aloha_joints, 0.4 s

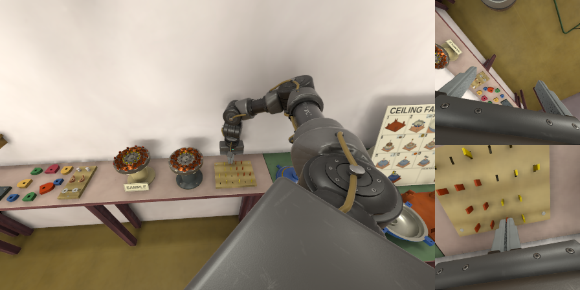R joints 85 63 -115 89 -61 -2 158, 459 -520 44, 0 0 -100, 67 74 0, 2. L joints 139 11 -138 67 -81 56 130, 586 242 498, 0 0 -100, 0 100 0, 110. Torso joints 791. Base. Head -46 43. Camera 112 -64 692, 50 -52 -69, -72 -69 0
[2.419, 0.183, -2.405, 1.176, -1.419, 0.986, 2.270, 1.00, 1.488, 1.102, -2.008, 1.559, -1.060, -0.031, 2.764, 0.01, 0.791, 0.000, 0.000, 0.000, -0.804, 0.752]

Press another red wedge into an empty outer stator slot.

[2.424, 0.205, -2.387, 1.203, -1.417, 0.967, 2.285, 1.00, 1.517, 1.111, -2.000, 1.588, -1.094, -0.036, 2.781, 0.00, 0.792, 0.000, 0.000, 0.000, -0.804, 0.752]
